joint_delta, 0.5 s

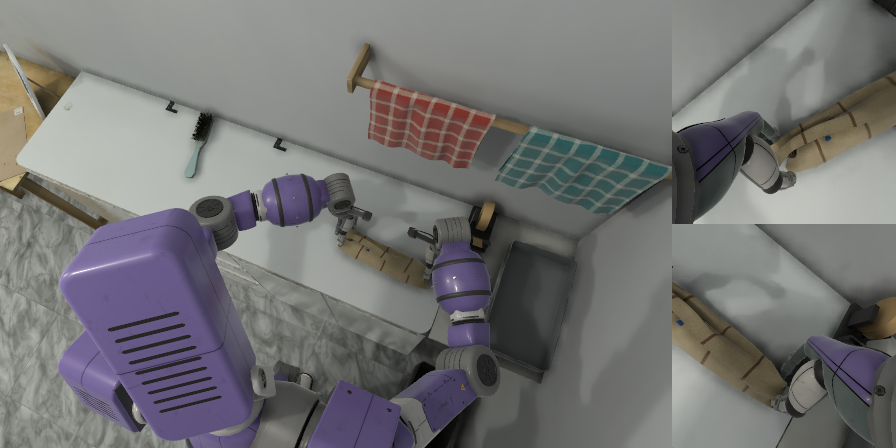R joints 62 33 -46 77 50 -93 28, 473 -216 841, -62 0 -78, 78 -1 -62, 22, tips 15 28 124, 21 65 125, 4 66 125, -13 66 122. L joints 83 16 -84 68 68 -81 52, 476 28 841, -62 1 -79, -79 1 62, 22, tips 15 -28 124, 21 -66 125, 4 -66 125, -13 -66 121. Torso joints 484. Base. Camera 144 -190 1965, 30 21 -93, 39 -92 -8

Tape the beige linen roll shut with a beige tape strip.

R442593520671466573569500t500499500i500500500m500500500r500500500 L516595470697396539629501t500500500i500499501m500500500r500500500 B500500500
